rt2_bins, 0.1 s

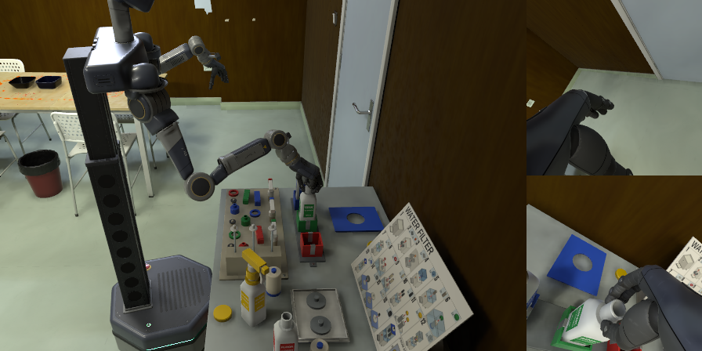R 587 -306 173, 5 0 -100, 91 -42 5, 18, tips 16 30 124, 24 63 125, 6 63 125, -10 43 56, -22 42 51. L 409 502 313, 0 0 -100, -79 -62 0, 96, tips 15 12 123, 21 -106 124, 4 -106 125, -13 -107 122, -28 -104 102. Base. Camera 104 -1419 986, 23 82 -53, 96 -27 0

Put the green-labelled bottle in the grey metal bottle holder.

0 128 128 130 128 128 128 248 127 122 130 129 131 128 128 131 129 128 128 128 128 128 128 128 128 128 128 128 128 0 128 128 128 128 128 128 128 128 128 128 128 128 128 128 128 128 128 128
